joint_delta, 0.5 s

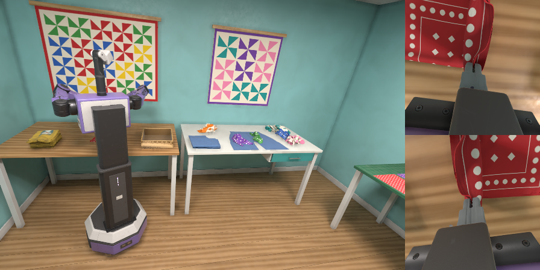R joints 104 39 53 102 85 75 59, 455 -167 123, -16 5 -99, 45 89 -3, 3. L joints 104 0 60 112 55 62 -110, 347 -101 123, 24 -19 -95, -56 -83 3, 2. Torso joints 832. Base. Camera -1486 306 881, 71 -59 -39, -61 -79 9

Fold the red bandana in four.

R508530489519493499511502 L497482506485509498483498 B501500509
